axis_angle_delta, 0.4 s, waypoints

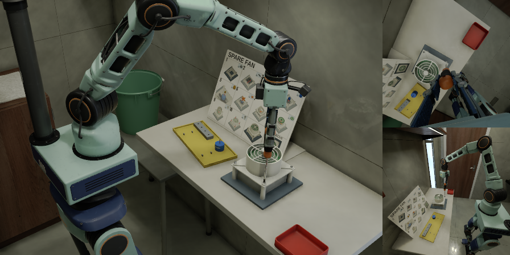R 441 -290 253, 0 0 -100, -69 -73 0, 32. Base. Camera -381 -992 955, 51 67 -54, 80 -61 0

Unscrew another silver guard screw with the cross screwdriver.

position: 0.0 0.1 0.7; rotation: 0.01 -0.01 -1.00 31.5; gripper: 0.0
base: 0.0 0.0 0.0
